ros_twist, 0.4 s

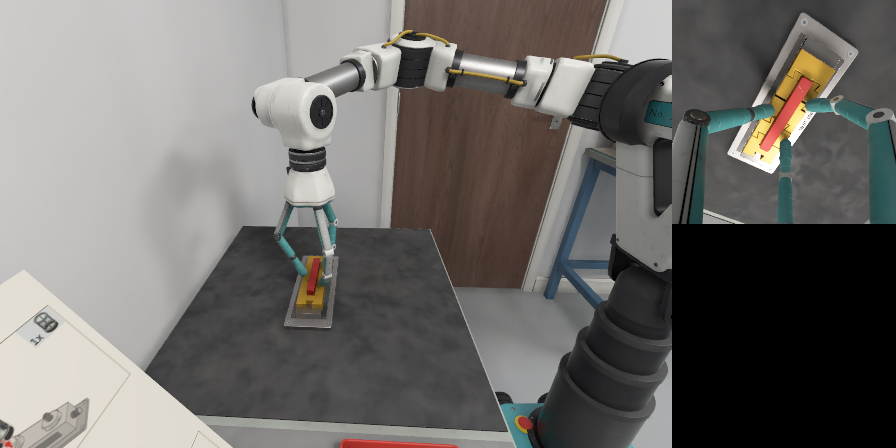R 612 -45 43, 0 1 -100, -100 7 0, 45, tips 0 -19 199, 28 18 200, -28 19 199. Base. Camera 565 473 408, 1 -89 -46, -100 0 -2

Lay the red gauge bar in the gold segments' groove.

twist: {linear: {x: 0.000, y: 0.000, z: 0.000}, angular: {x: 0.00, y: 0.00, z: 0.00}}
gripper: {position: 0.036}
thumb: {thumb_x: 0.000, thumb_y: 0.003, thumb_z: 0.000}
index: {index_x: -0.001, index_y: -0.003, index_z: 0.000}
middle: {middle_x: 0.003, middle_y: -0.005, middle_z: 0.000}
cmd_vel: {linear: {x: 0.000, y: 0.000}, angular: {z: 0.000}}
